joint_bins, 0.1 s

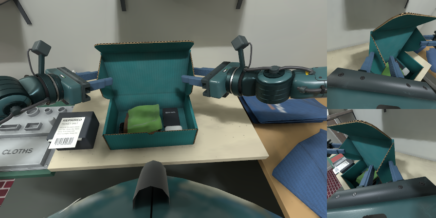R joints 112 59 -129 127 -6 -20 -79, 491 -106 215, 67 66 -34, 70 -72 0, 42. L joints 30 61 -32 129 -126 38 16, 489 152 216, 71 -61 -35, -66 -76 0, 42. Torso joints 430. Base. Head -3 48. Camera 108 -4 497, 67 -4 -74, -5 -100 0

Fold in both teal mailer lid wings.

128 128 128 126 127 132 128 104 130 129 126 126 136 125 121 104 128 128 128 128 128 128
